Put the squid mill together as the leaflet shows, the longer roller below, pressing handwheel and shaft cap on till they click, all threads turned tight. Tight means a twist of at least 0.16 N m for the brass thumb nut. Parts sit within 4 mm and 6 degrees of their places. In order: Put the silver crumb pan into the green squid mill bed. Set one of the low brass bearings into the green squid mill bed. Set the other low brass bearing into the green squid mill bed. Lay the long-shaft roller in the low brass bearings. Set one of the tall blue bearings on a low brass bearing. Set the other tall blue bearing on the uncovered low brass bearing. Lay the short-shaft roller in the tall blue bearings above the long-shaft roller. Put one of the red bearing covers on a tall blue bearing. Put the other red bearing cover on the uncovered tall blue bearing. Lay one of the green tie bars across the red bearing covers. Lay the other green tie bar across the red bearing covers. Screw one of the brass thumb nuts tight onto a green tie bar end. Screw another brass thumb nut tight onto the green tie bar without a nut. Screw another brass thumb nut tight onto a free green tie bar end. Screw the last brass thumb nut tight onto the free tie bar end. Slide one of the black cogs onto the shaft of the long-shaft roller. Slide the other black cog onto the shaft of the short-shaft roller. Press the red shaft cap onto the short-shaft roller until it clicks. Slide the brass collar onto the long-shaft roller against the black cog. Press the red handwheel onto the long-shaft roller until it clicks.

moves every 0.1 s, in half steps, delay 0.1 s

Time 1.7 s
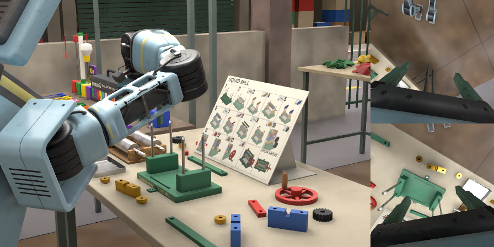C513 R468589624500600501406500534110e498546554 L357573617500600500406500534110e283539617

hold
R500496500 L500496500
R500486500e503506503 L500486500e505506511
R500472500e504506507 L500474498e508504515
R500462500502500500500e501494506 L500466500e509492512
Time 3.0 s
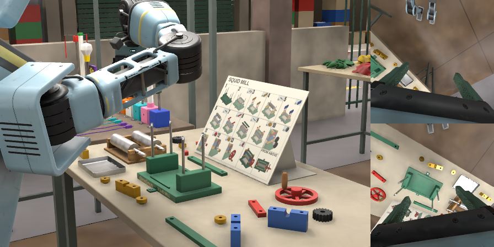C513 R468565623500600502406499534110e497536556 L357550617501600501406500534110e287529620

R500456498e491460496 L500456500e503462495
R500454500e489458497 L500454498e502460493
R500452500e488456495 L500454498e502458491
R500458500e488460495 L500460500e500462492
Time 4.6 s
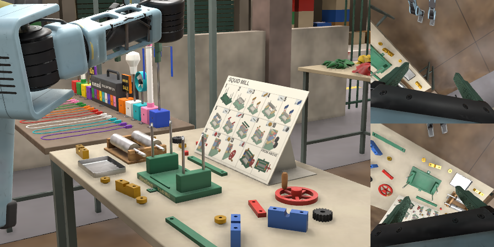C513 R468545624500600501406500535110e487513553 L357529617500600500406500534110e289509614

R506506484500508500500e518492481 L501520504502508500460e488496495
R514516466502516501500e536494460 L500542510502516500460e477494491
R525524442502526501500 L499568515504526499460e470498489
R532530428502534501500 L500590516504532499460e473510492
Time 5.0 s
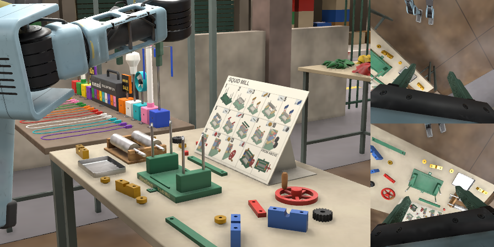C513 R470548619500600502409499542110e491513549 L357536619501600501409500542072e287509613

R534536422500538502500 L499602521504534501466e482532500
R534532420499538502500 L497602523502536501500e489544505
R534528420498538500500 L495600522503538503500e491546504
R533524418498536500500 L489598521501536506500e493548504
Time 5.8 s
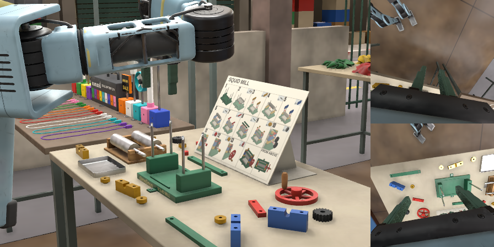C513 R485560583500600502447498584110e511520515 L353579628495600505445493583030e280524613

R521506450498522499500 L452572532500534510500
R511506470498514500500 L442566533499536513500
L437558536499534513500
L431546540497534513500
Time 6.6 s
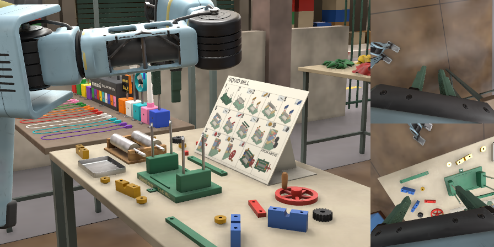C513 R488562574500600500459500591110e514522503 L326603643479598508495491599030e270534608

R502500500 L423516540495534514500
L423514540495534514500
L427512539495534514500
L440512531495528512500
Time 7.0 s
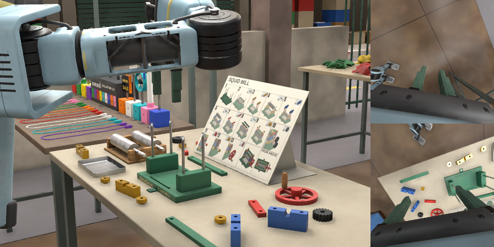C513 R488562574500600500459500591110e514522503 L309607652471595510521496598030e265534604

L458510523496520507500
L477506514499512504500
hold
L498500500
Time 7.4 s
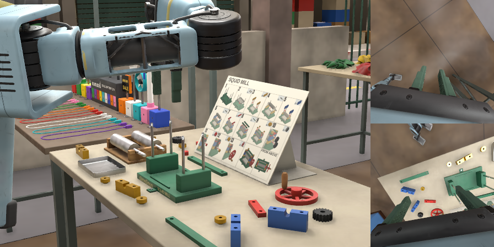C513 R488562574500600500459500591110e514522503 L301609656468594512534500594030e262534603

L500498500500500500500
hold
hold
B501500498
B503499490
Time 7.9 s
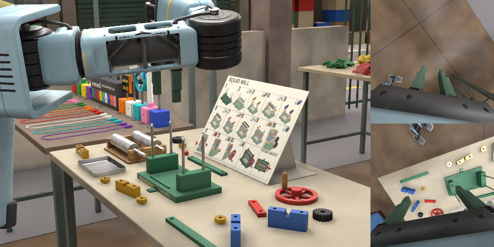C513 R489562574500600500459500591110e514522503 L301608656468594512534500594030e262534603

B507498478
B512497465
B516497454
L502502501 B519496444
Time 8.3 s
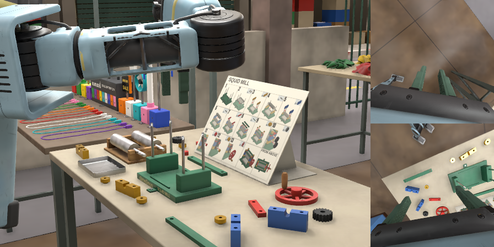C513 R495562567500600501467500594110e515522496 L315608664469594515541499591030e270534611

B521495436
B523494430
B524493426
B525493424
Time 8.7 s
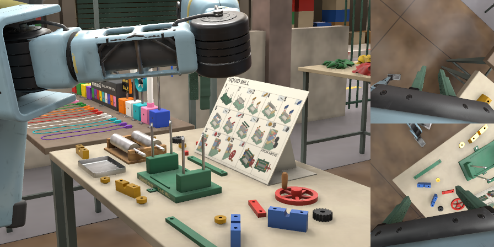C513 R510562549500600500486500599110e515522477 L352609680473594520559500581030e296534636

R500500500 B525493423
B525493425
B524494430
B521495436
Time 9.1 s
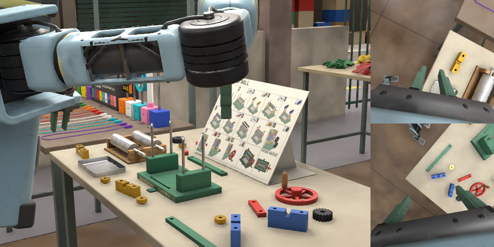C513 R522562525500600500509500600110e510522454 L399609689478594526575500566030e334535659

B518495444
B515496453
B512497464
B508499476
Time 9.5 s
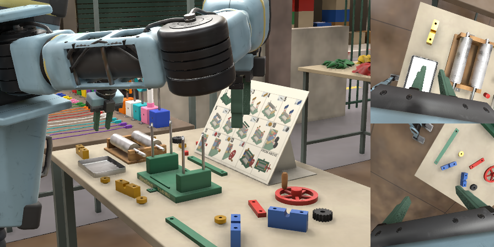C513 R527562507500600500525499597110e503522437 L432609688482594529585500553030e365534669

B504500489
hold
hold
hold
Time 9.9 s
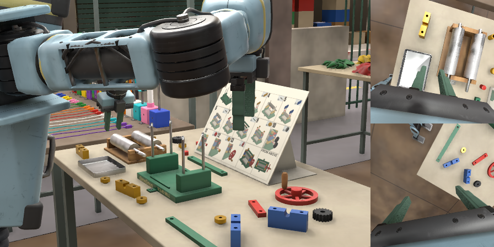C513 R528562504500600500528500596110e501522433 L438609688483594530587500550030e374535672

hold
hold
hold
hold
L500508500
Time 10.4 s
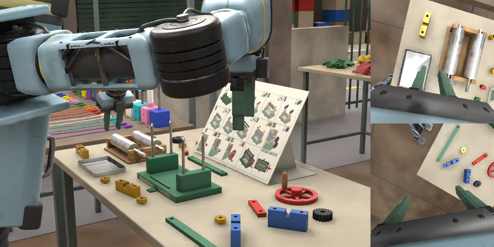C513 R528562504500600500528500596110e501522433 L438609688483594530587500550030e373534672

L500520502
L499536504
L499544506500502500500
L501538506
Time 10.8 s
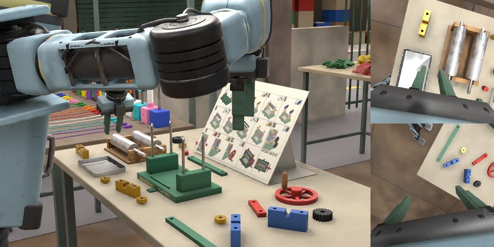C513 R528562504500600500528500596110e501522433 L438613688483594530587500550030e374536671

L501526504
hold
L500504500
hold
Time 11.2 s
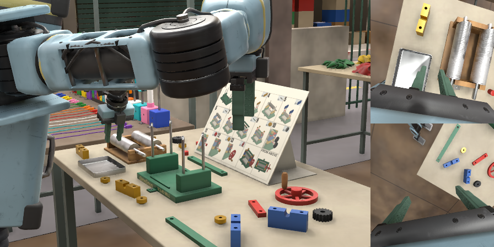C513 R528562504500600500528500596110e501522433 L438619689483594530587500549030e376539671

hold
L498512499
L497526497
L495546497
L496558499498500500500
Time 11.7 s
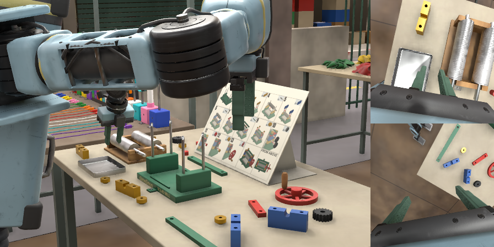C513 R528562504500600500528500596110e501522433 L437622689483594530587500549030e376540671

L496558499
L498550499
L500540498
L500530500e514508497
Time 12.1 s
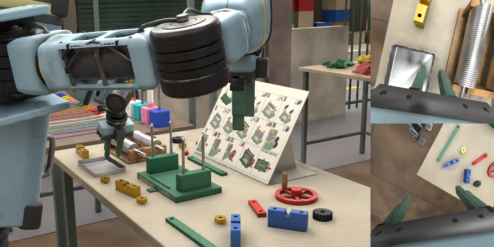C513 R528562504500600500528500596110e501522433 L437634688483594529587501549030e378545670

L500516500
hold
L500504500500502500470
hold
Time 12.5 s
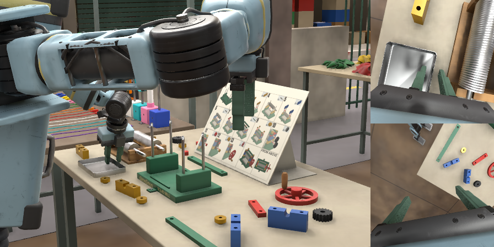C513 R528562504500600500528500596110e501522433 L437637688483594529587500549030e380546669

hold
hold
hold
hold
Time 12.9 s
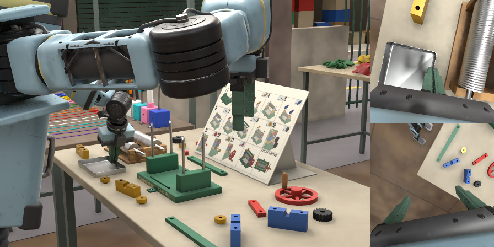C513 R528562504500600500528500596110e501522433 L437637688483594529587500549002e380546669

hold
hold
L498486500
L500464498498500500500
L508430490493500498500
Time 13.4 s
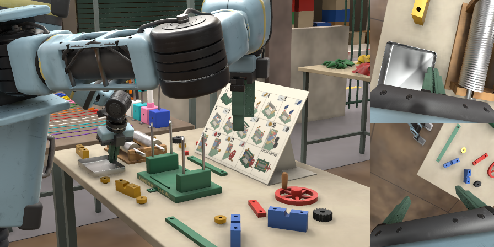C513 R528562504500600500528500596110e501522433 L437636688483594529587500549002e380546669

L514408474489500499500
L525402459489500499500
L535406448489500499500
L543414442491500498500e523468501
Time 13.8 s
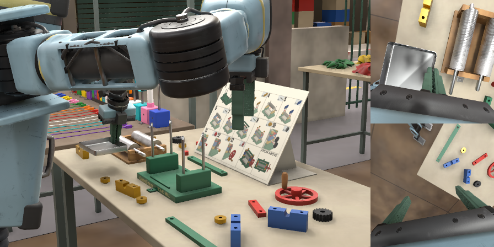C513 R527562504500600500528500596110e501522433 L441616682485596523587501548006e376539671

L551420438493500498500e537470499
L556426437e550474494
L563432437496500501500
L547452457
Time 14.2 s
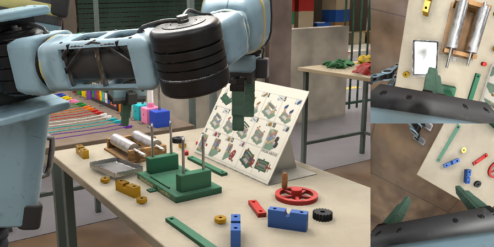C513 R528562504500600500528500596110e501523433 L452599668487597519588502548000e383533671

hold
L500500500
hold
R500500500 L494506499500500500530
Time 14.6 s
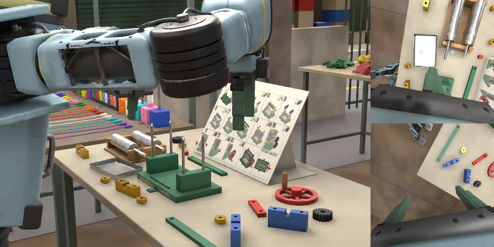C513 R528562504500600500528500596110e501522433 L456595665486597518587503548000e389531669

L484516500502498501500
L464530505504494501500
L442546508506490501500
R498500500 L426558510507488502500
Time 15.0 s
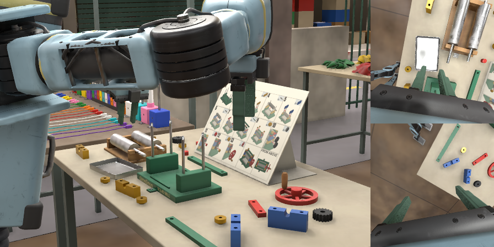C513 R528562504500600500528500596110e501522433 L451600665485597520586502551030e386532670

L422562509509486504500
L421562507509486504500
L423562507509488504500
L435550506507490502500
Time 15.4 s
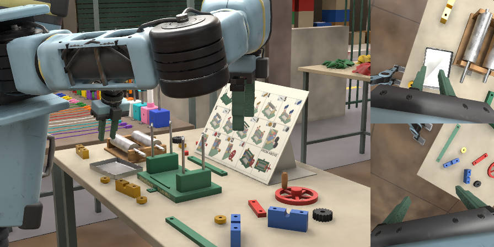C513 R528562504500600500528500596110e501522433 L434613667481595525580501560030e375537671

L455534503504492501500
L478520501
L492508502500498502500
L498502500
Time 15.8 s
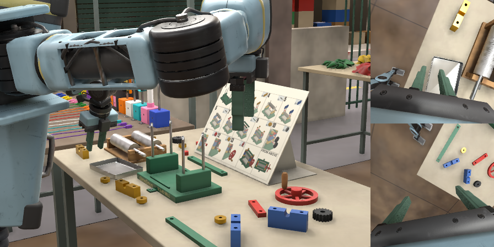C513 R528562504500600500528500596110e501522433 L425620668479594527577499563030e368539671

hold
hold
L500510500
L500524498
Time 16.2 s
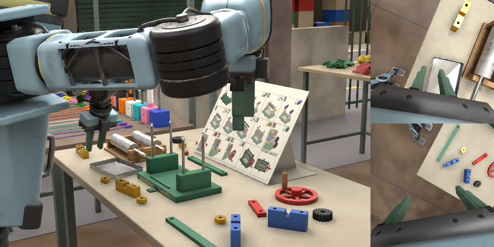C513 R528562504500600500528500596110e501522433 L425620668478594526577500564030e368539671

L501540496e514510499
L503550497e518514498
L502552500e517518496
L500548498
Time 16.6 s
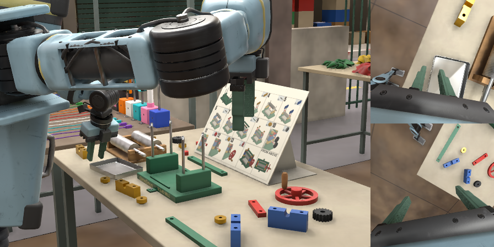C513 R528562504500600500528500596110e501522433 L426629667478594526577500564030e371542671

L500538498
L500528500
L500514500
hold
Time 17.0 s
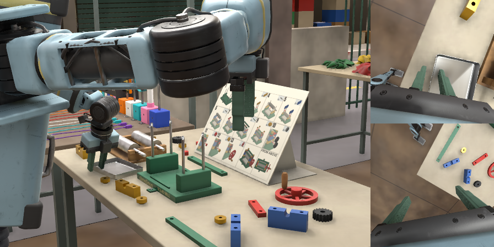C513 R528562504500600500528500596110e501522433 L426637667478594526577500564030e374546670

hold
L500500500500500500470
hold
hold
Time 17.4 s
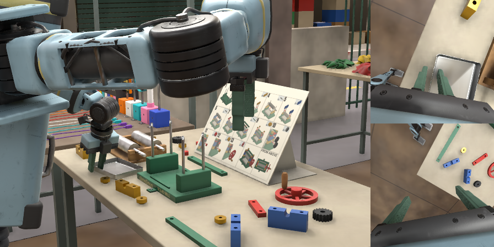C513 R528562504500600500528500596110e501522433 L425637667478594526577500564017e374546670

hold
hold
hold
L502484500500502498500
L502464500499502496500
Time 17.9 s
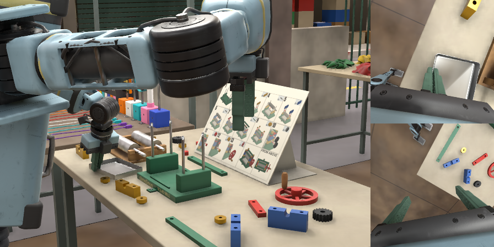C513 R528562504500600500528500596110e501522433 L425637667478594526577500564002e374546670

L511436501497502488500
L519414503495502481500
L532404506494502477500
L543404506495504479500
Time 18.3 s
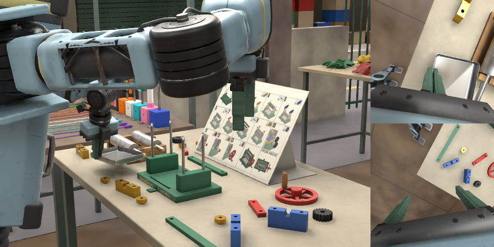C513 R528562504500600500528500596110e501522433 L428624667486596525578495562002e367540671

L555406505496504483500
L562410501497504486500e516470504
L567416488500506490500e534472504
L568422475500506492500e548476501
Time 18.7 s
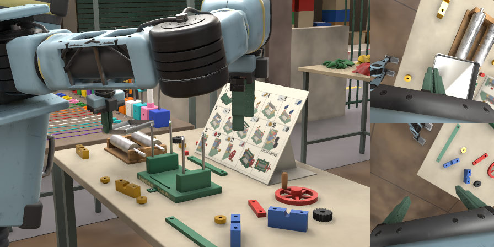C513 R528562504500600500528500596110e501522433 L439604668500598521579487560002e365534672

L568430459501504496500e561480497
L565442445502504500500e575482494
L561456431503506503500e586484489
L561462423504506507500e595484483
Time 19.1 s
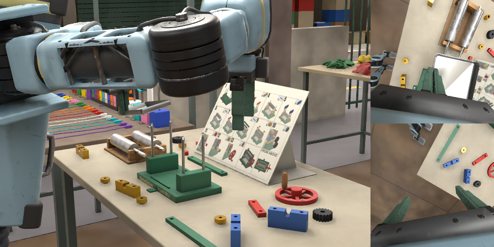C513 R528562504500600500528500596110e501522433 L453589660504597522581484557002e378529671

L560472419505506511500e604486472
L560486417504506516500e610490463
L561504421506506517500e614496451
L557522430507506521500
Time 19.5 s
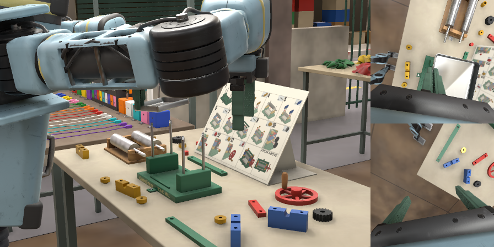C513 R528562504500600500528500596110e501522433 L466583643496597525584490553002e401526665

L540544453506506517500
L519566477503504514500
L505576495
L500574502
